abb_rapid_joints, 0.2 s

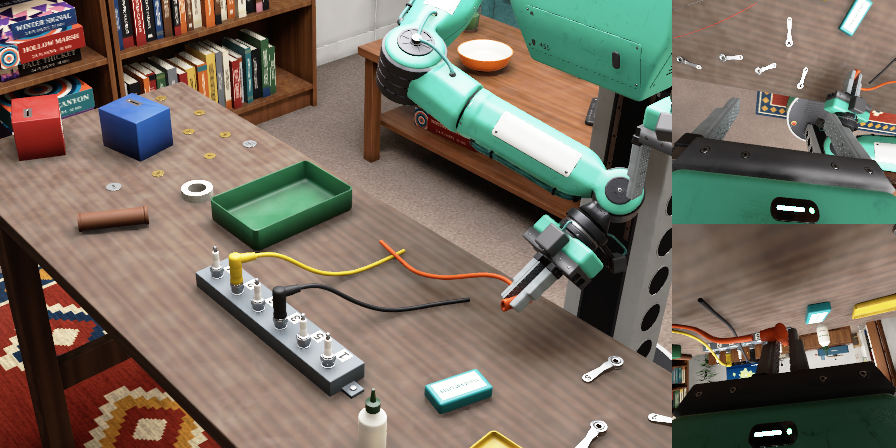R joints 72 -19 -111 84 -148 102 123, 494 201 79, 75 -19 -63, 24 97 0, 12. L joints -22 121 20 118 114 -73 35, 470 403 320, 0 0 -100, 0 -100 0, 110. Torso joints 678. Camera 1405 884 924, -54 -64 -54, -77 64 0
T_ROB_R: MoveAbsJ [72.4,-18.7,-111.3,83.5,-148.1,102.3,123.4], vmax, fine, tool0;
T_ROB_R: g_MoveTo 12.3;
T_ROB_L: MoveAbsJ [-21.6,120.7,19.5,117.7,113.5,-73.0,35.2], vmax, fine, tool0;
T_ROB_L: g_MoveTo 110.0;
Set_torso [678.4];

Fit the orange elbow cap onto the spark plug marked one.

T_ROB_R: MoveAbsJ [73.9,-16.1,-109.4,85.8,-147.5,100.0,126.4], vmax, fine, tool0;
T_ROB_R: g_MoveTo 0.0;
T_ROB_L: MoveAbsJ [-21.6,120.8,19.6,117.7,113.6,-73.0,35.2], vmax, fine, tool0;
